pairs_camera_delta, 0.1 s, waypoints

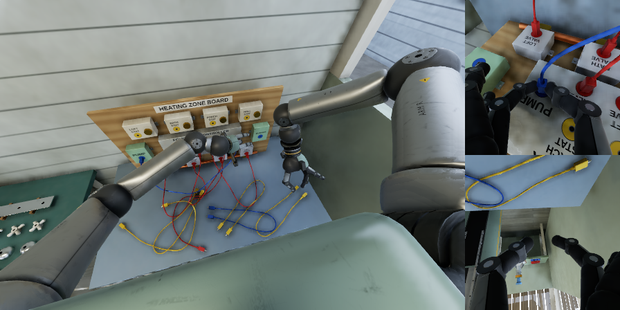R 269 129 638, 27 90 34, 93 -34 16, 25, tips 0 -22 145, 23 102 129, 0 21 146, -23 101 130. L 8 -51 762, 25 -8 97, -91 32 26, 6, tips 0 11 143, 23 -77 145, 0 -12 146, -23 -78 145. Base. Camera 775, 0 -60 -80

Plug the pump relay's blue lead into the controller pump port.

R: position x=-1 y=+0 z=+0 rotation rx=+0.0 ry=+0.7 rz=+0.6 grip=+1 thumb thumb_x=+0 thumb_y=+0 thumb_z=-1 index index_x=+0 index_y=+0 index_z=+0 middle middle_x=+0 middle_y=+0 middle_z=+0 ring ring_x=+0 ring_y=+1 ring_z=-1 | L: position x=+0 y=+3 z=-2 rotation rx=+0.1 ry=-0.1 rz=+0.0 grip=-6 thumb thumb_x=+0 thumb_y=-35 thumb_z=-25 index index_x=+0 index_y=+0 index_z=+0 middle middle_x=+0 middle_y=+53 middle_z=-47 ring ring_x=+0 ring_y=-1 ring_z=+0 | base forward=+0 left=+0 turn_left=+0.0
